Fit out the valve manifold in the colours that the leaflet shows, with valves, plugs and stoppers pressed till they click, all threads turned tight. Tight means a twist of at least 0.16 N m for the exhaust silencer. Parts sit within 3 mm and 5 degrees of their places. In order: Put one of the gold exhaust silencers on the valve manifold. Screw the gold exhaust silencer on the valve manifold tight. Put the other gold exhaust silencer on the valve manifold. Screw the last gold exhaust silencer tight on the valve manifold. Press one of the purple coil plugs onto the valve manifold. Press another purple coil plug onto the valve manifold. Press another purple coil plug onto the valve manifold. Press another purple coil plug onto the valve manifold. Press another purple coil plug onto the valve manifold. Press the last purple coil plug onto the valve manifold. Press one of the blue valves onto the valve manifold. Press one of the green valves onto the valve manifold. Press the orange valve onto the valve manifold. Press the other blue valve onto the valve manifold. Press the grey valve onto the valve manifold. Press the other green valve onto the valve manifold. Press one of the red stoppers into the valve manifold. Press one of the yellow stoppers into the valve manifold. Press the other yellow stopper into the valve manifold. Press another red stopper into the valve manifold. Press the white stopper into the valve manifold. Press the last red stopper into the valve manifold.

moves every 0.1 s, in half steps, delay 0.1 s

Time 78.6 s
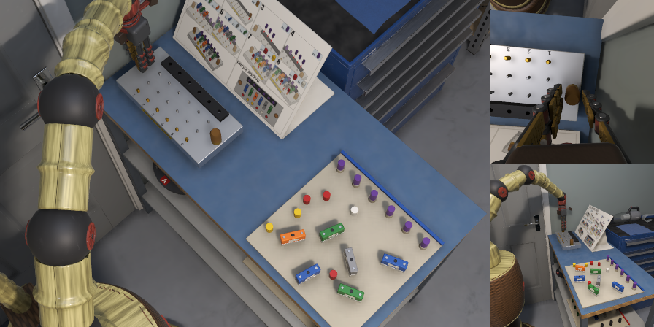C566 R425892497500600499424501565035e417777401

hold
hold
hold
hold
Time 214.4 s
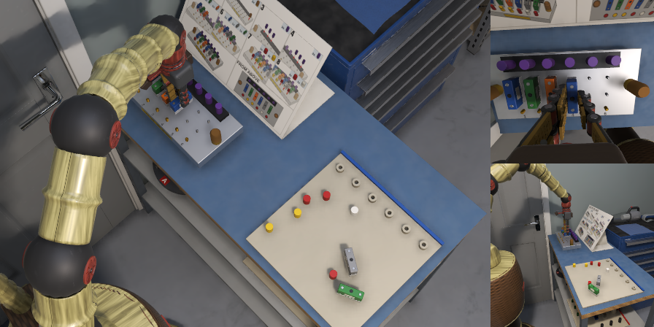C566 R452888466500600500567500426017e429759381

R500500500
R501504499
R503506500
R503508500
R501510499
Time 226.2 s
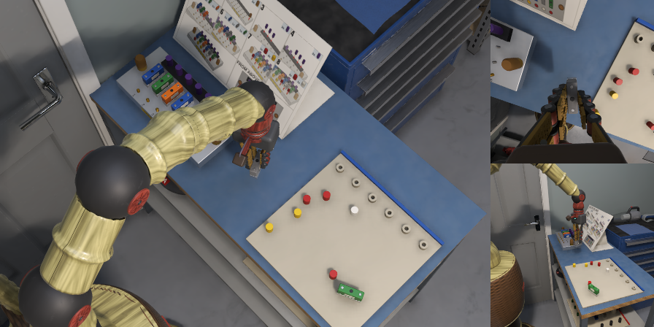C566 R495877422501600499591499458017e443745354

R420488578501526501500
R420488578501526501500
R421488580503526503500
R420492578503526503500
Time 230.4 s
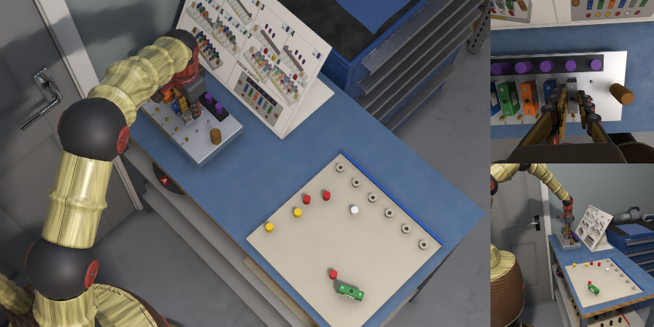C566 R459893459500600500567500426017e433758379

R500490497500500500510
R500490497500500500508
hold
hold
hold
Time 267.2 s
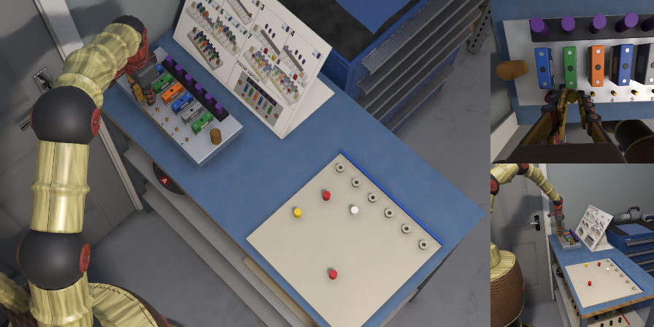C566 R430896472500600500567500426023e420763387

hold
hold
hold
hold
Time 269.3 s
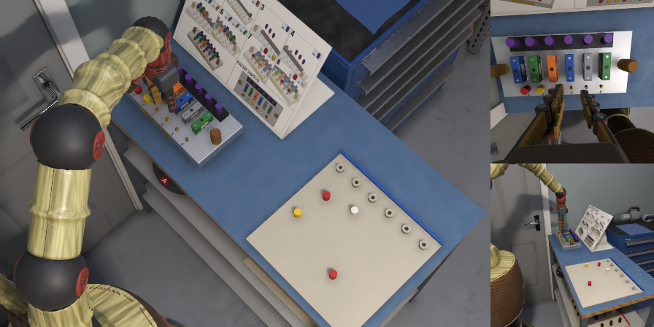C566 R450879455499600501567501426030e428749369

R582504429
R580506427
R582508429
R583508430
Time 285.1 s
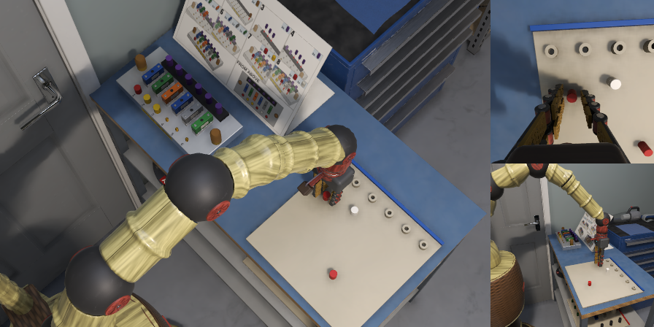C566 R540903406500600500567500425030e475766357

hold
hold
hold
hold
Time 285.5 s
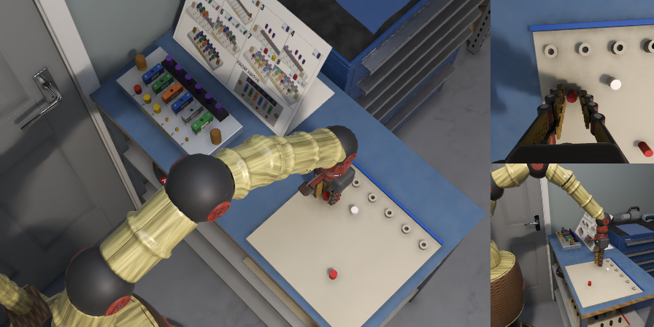C566 R540903406500600500567500425018e475766357

hold
hold
hold
hold
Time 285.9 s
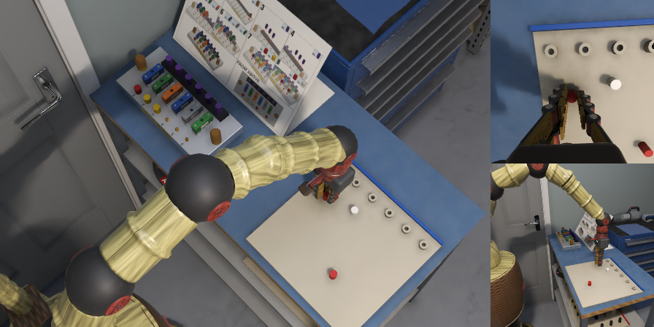C566 R540903406500600500567500425016e475766357

hold
R497476497
R494456500
R476438510
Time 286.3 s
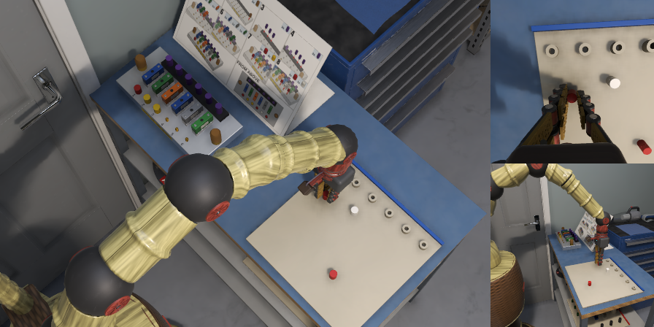C566 R539899407500600500567500425016e473763356

R452436521
R429442534
R412456543
R405468548
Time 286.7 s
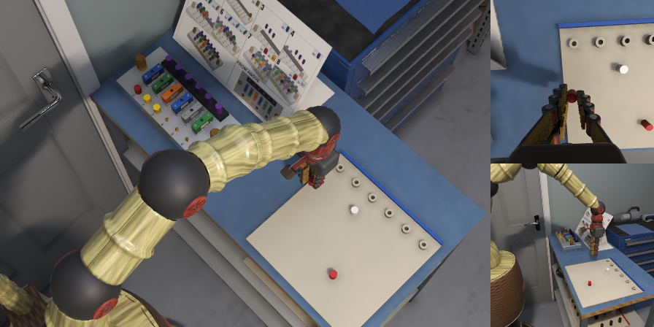C566 R526888413501600500567500425016e462755356

R404476549
R401480549
R401482549
R401482549
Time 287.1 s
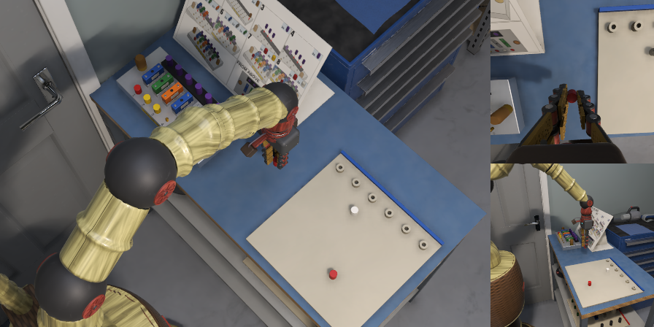C566 R505884424501600500567499425016e451751359

R401482549
R401484549
R401486549
R401488549
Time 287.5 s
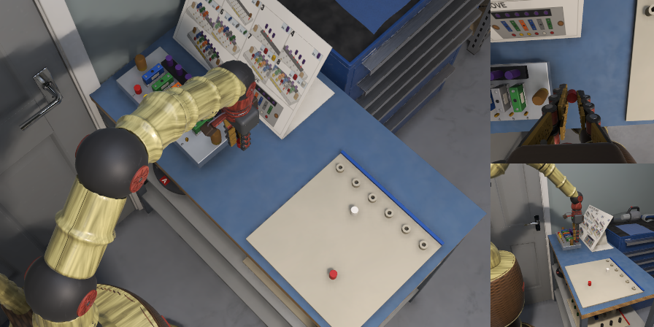C566 R484881435501600500567499425016e441748362

R401488549
R399490548
R399492548
R401496549
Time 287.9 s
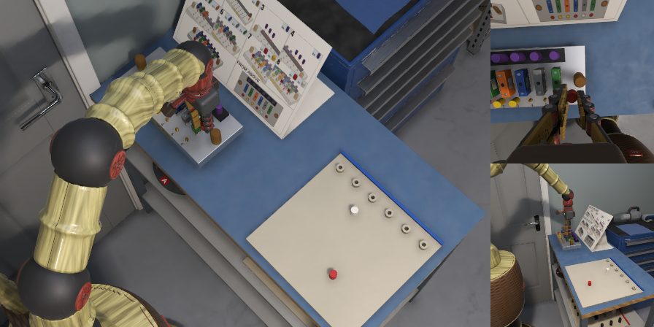C566 R462880446501600500566499425016e432748366

R404502549
R415520543
R433538533501498501500
R461546518
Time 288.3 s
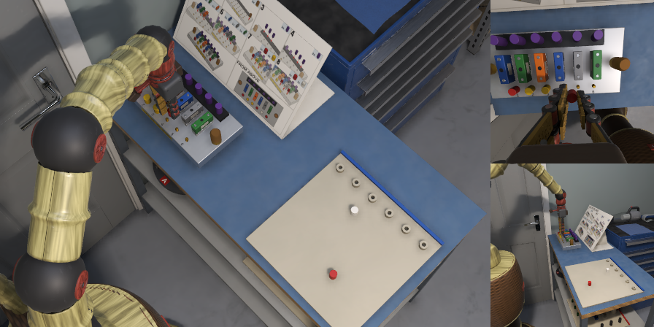C566 R444884456501600499567499426016e425752373

R485544505501500501500
R497532497
R500516497
R500504497
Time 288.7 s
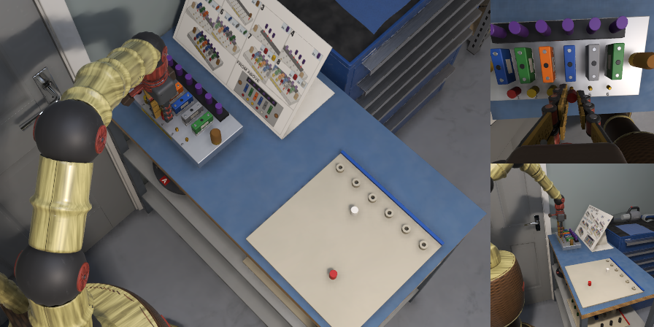C566 R442892457500600500567500426016e425755376

hold
hold
hold
R501502499
R503506500
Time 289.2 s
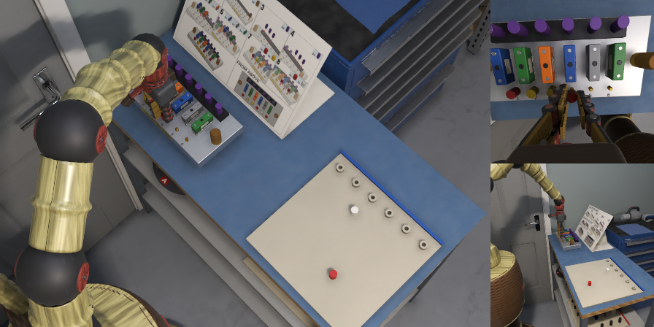C566 R442892457500600500567500426016e425755377

R503508500
R501506501
R501510499
R500512497
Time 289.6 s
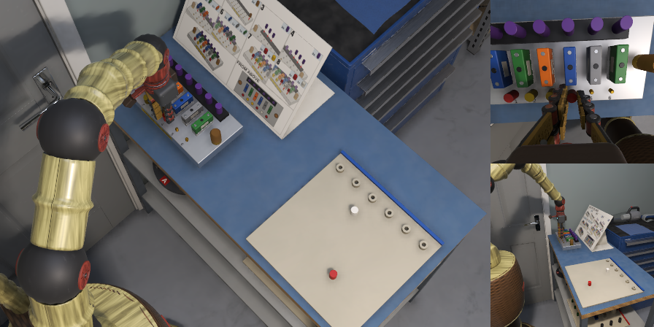C566 R443894457500600500567500426016e425757378

R498518496
R498518496
R500522497
R500526497
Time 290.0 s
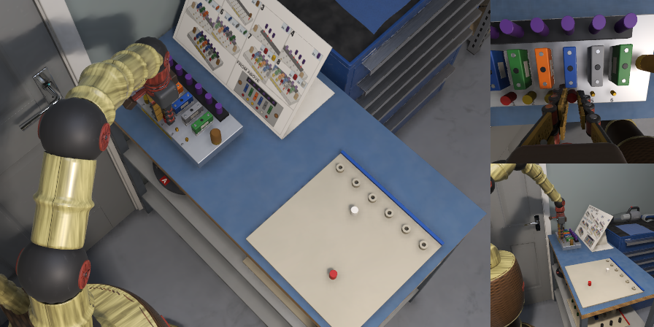C566 R443896457500600501567500426016e426758379

R500526497
R500524497
R500516497
R500506497
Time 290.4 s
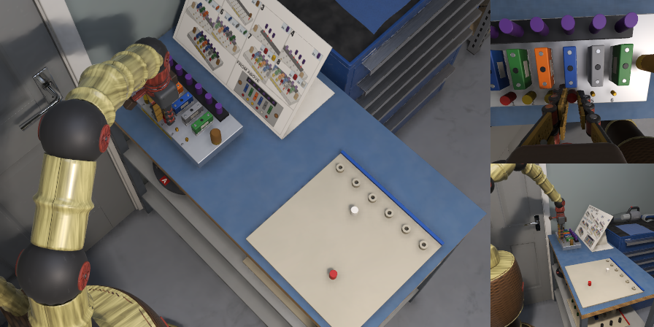C566 R443897457500600500567500426016e426759380

R500498497
R500492497
hold
hold
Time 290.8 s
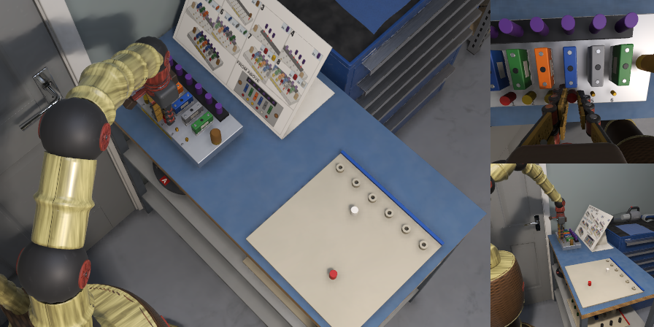C566 R443897457500600499567500426016e426758379

R500492497500500500510
hold
hold
hold
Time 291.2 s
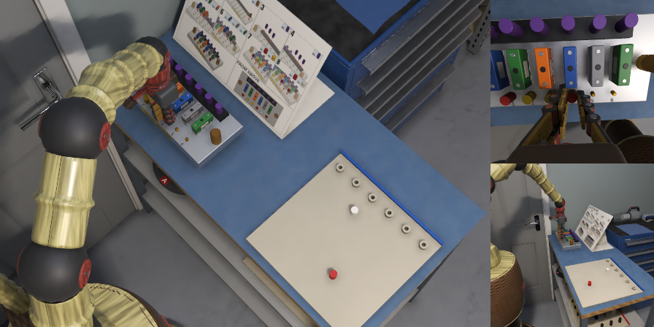C566 R443897457500600499567500426016e426758379

hold
hold
hold
hold
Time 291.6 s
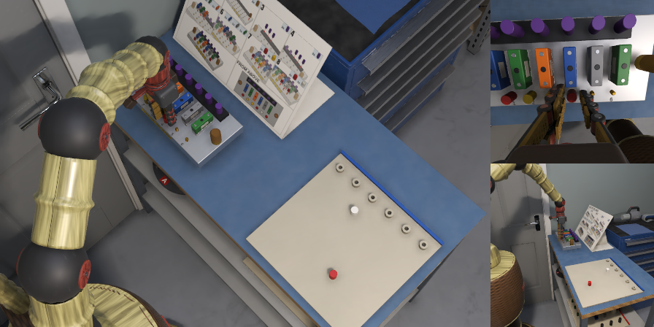C566 R443896457500600499567500426026e426758379

hold
hold
R498476496
R501454496
R512432490
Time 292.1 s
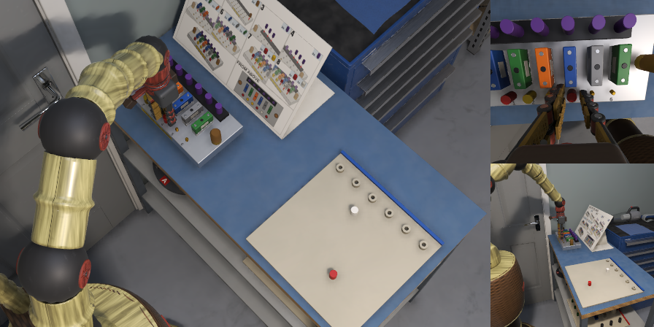C566 R443895457500600499567499426026e425757378

R528426479500500500504
R559440465
R585466451500500500500
R598490444
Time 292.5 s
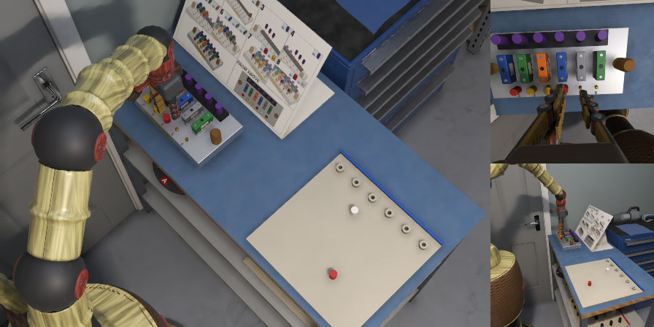C566 R449881454500600500567500426026e427750371

R600502444
R599506442
R599506442
R599506442
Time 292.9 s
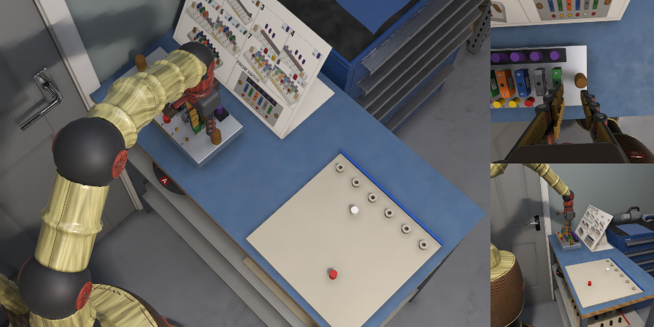C566 R473881441499600500567501426030e438749364

R599508442
R600508444
R600510444
R600510444
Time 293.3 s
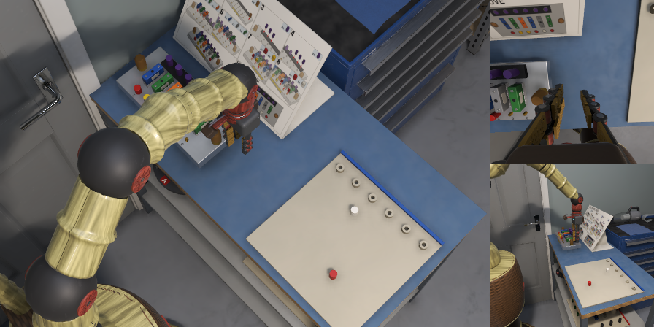C566 R494884429499600500567501426030e448750360

R599512442
R599512442
R599512442
R598514444
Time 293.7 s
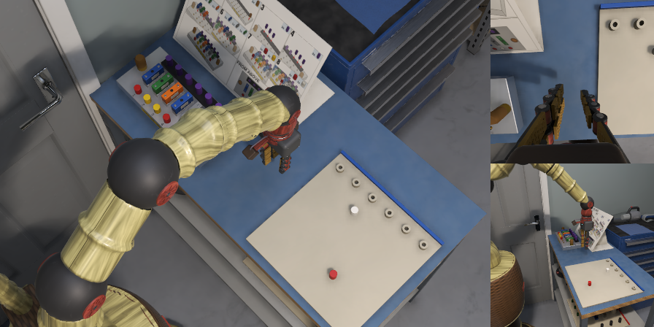C566 R515887418499600500567501426030e459754357

R598516444
R598518444
R598518444
R591516448
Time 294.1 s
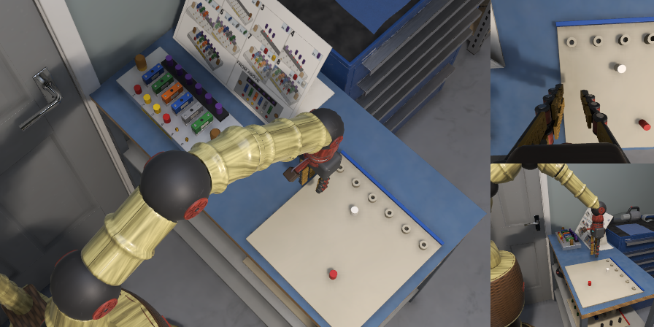C566 R534891408499600500567501426030e468758355

R579516454
R563514463
R547512471
R529506481
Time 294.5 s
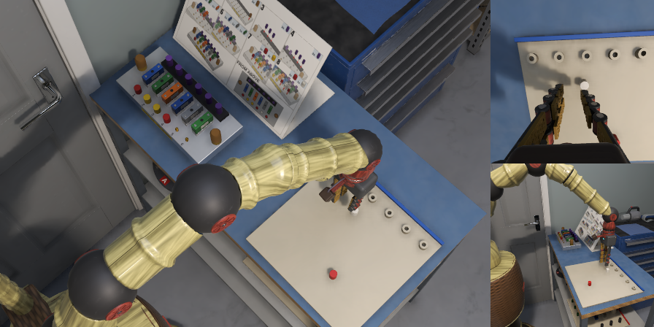C566 R552895398499600500567501426030e479766351

R515502490
R504498496
hold
hold
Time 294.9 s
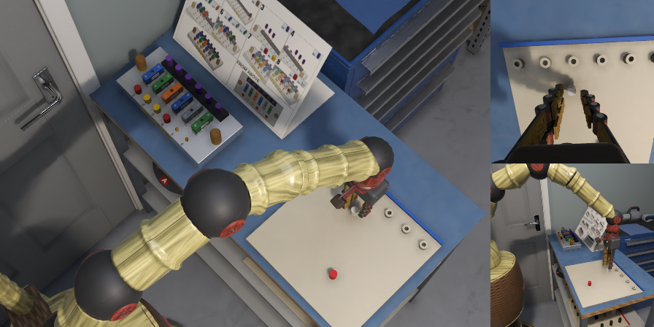C566 R556896396500600500567500426030e481767351

hold
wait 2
R497498500
hold
hold
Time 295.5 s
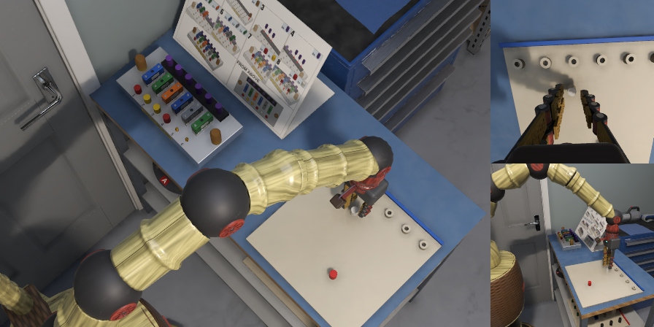C566 R555896396500600500567500426030e481767351

R499496499
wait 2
R499514499
R499530499
R499530499
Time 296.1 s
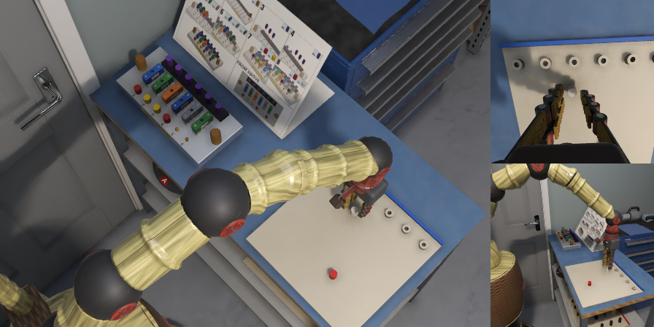C566 R555900396500600500567500426030e482768352

R500514500
R497508497
R497508497
hold
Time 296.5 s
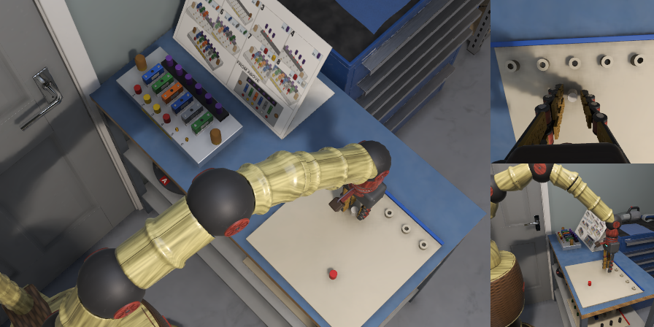C566 R555903396500600500567500426030e483770353

hold
hold
R499496499500500500470
hold
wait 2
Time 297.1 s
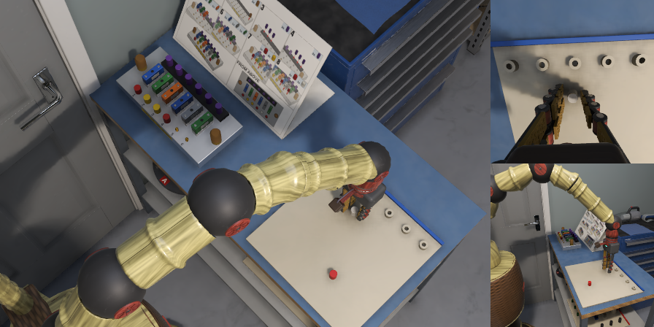C566 R555903397500600500567500426030e483770353

hold
hold
hold
hold
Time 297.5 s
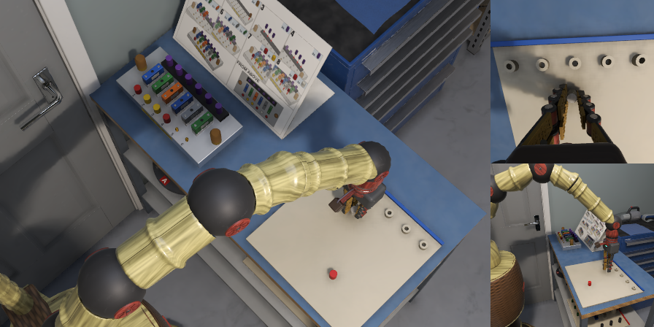C566 R555903397500600500567500426016e483770353

hold
hold
hold
hold
R497478497
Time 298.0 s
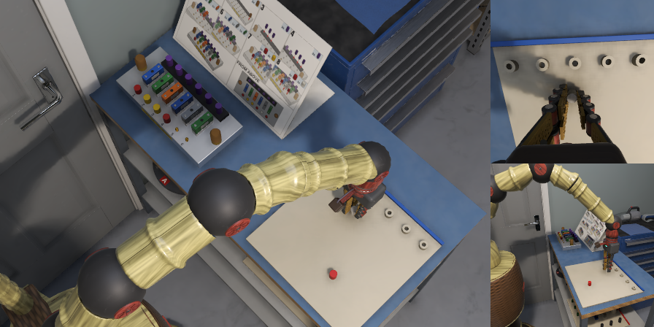C566 R555903397500600500567500426016e483770353

R493458499
R475440509
R451438520500500500500
R429446534
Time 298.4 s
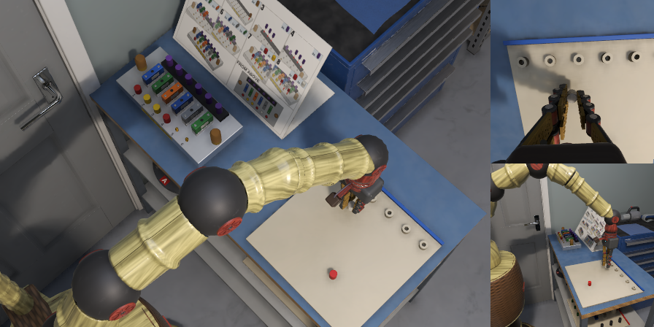C566 R551893399500600500567500426016e477763351

R412462543
R405476548
R404480549
R402482548
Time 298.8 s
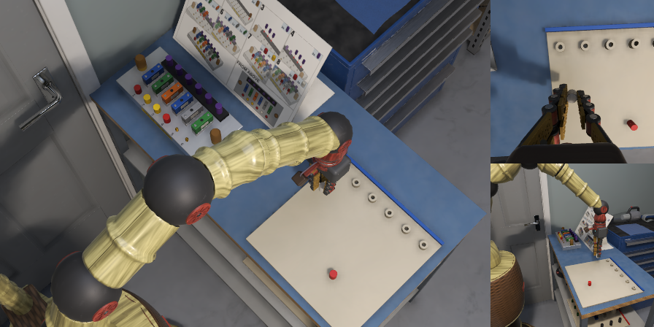C566 R534888407501600500567499426016e467757353

R401482546
R402484545
R402484545
R402486548
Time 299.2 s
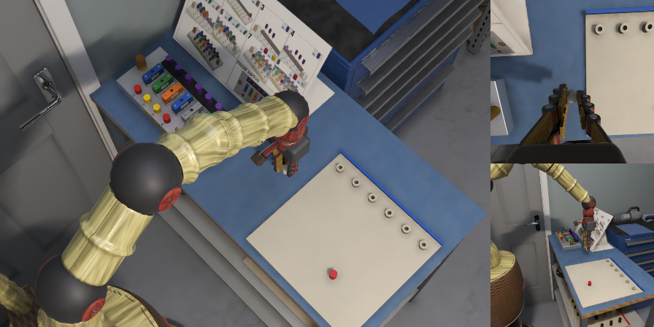C566 R510884419501600500567499426016e453751356

R402486548
R401488546
R402486548
R401488546
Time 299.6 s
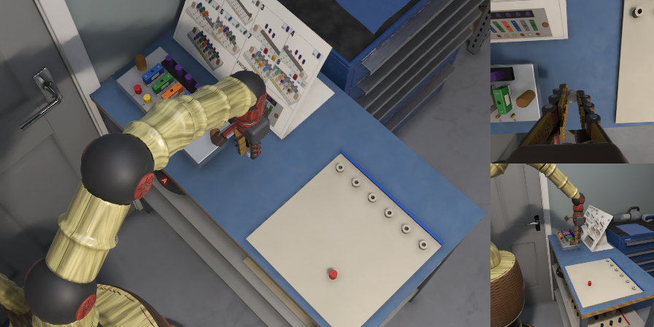C566 R489882430501600500567499426016e443748359

R401488546
R402488548
R402490548
R402494548
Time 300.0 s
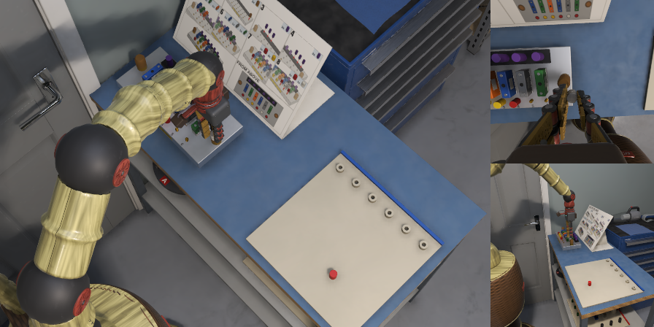C566 R468880440501600499567499426016e434747363

R405500545
R418516540
R434534531
R461546518
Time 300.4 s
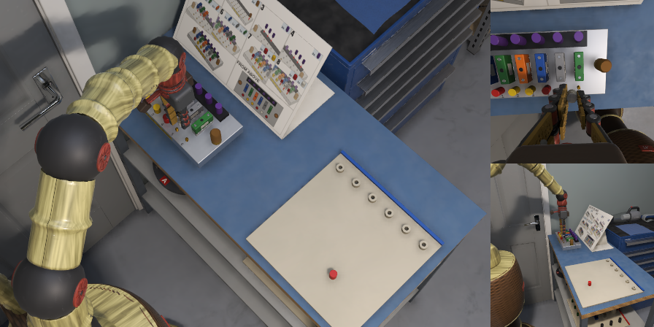C566 R452883448501600499567499426016e428749367

R483544506
R497530497
R501516496
hold
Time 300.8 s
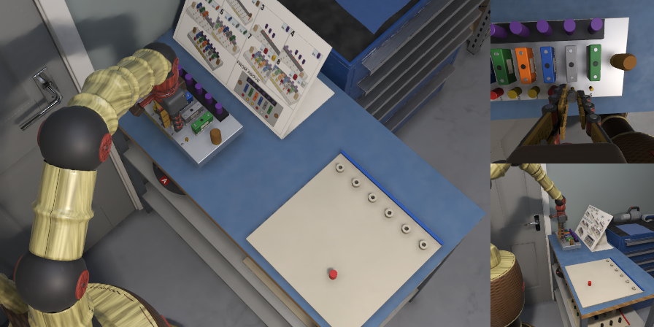C566 R449892450500600500567500426016e427753373

hold
R499496499
hold
hold
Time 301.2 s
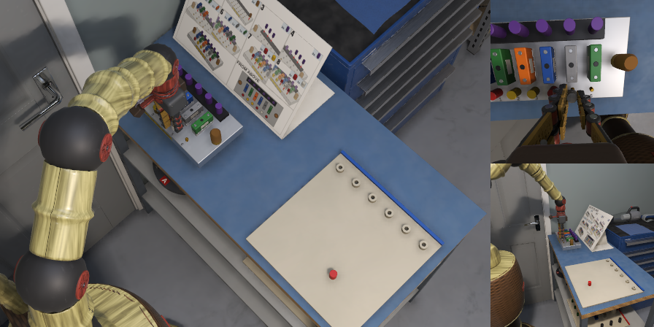C566 R448892450500600500567500426016e427753373

hold
R501496496
hold
Re504498510
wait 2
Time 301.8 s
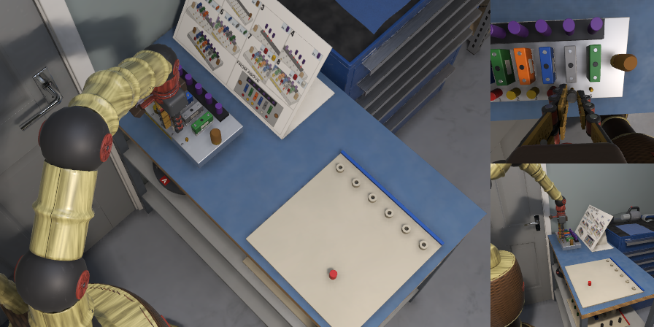C566 R449892450500600500567500426016e427753373

R500498494
R501500496
R501504499
R501506499
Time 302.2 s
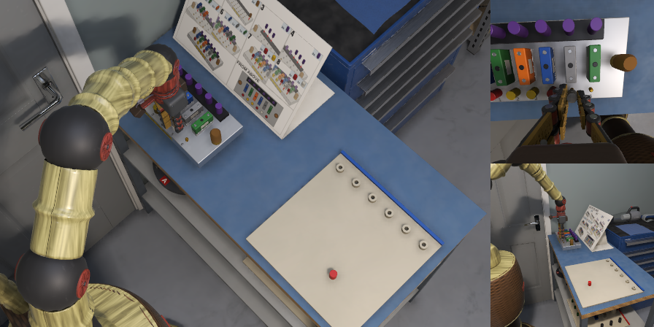C566 R449892450500600500567500426016e428753373

R503508500
R501508499
R500512497
R498516496
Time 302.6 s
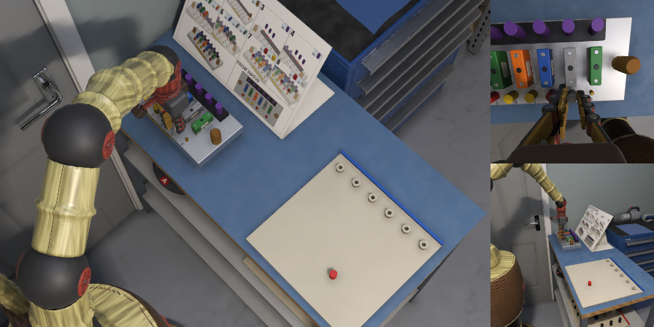C566 R449895450500600500567500426016e428755375

R500518497
R500520497
R500526497
R500528497
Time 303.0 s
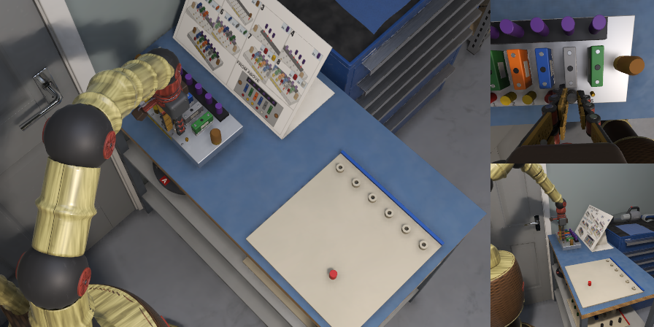C566 R449896450500600500567500426016e429756376

hold
R500522497
R500512497
R500504497
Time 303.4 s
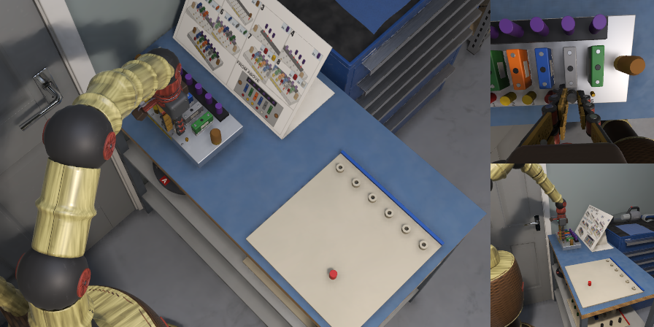C566 R449896450500600500567500426016e429756376

R500496497
R500494497
R500492497
hold
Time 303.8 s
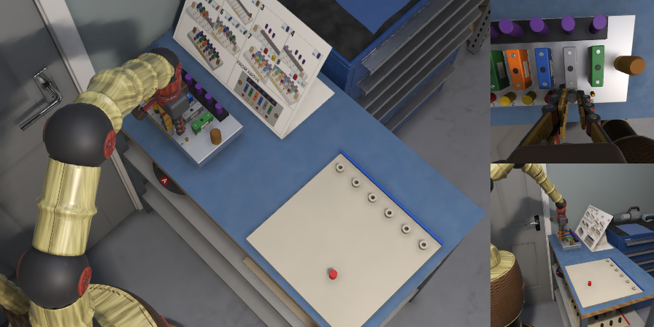C566 R449896450500600499567499426016e428756376

hold
R500492497501500501510
hold
hold
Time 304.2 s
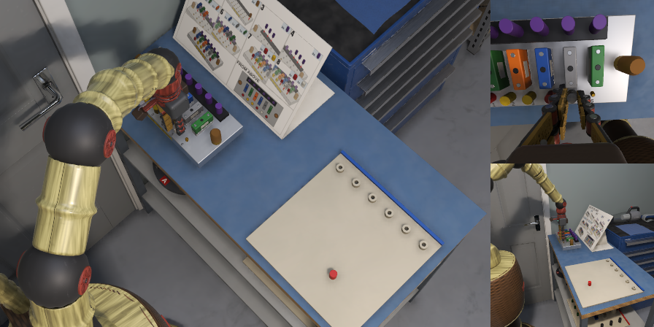C566 R449896450500600500567500426016e428755375

hold
hold
R500494497500500500500
hold
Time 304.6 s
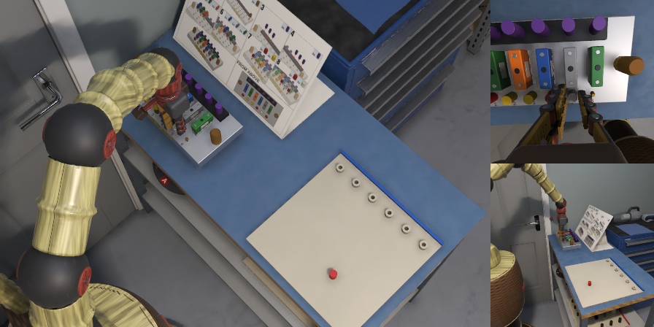C566 R449896450500600500567500426024e428755375

hold
hold
R498498496
hold
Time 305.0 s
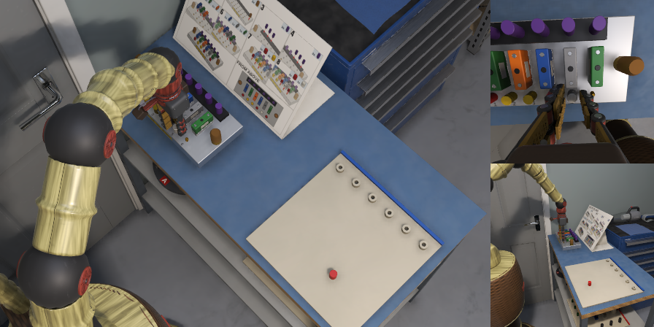C566 R449896450500600500567500426026e428755375

hold
hold
R500478497
R501458496
R508434488
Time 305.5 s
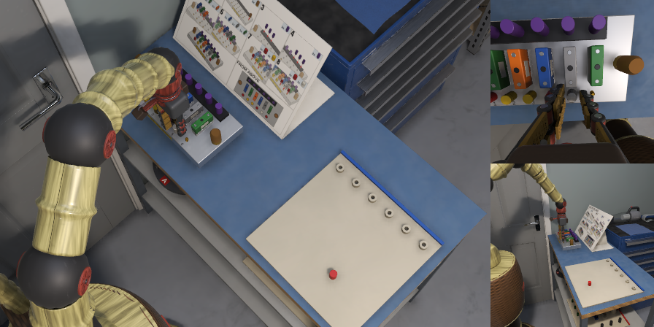C566 R449894451500600500567500426026e428753373

R518430476500500500504
R540444455
R562468435
R573490423
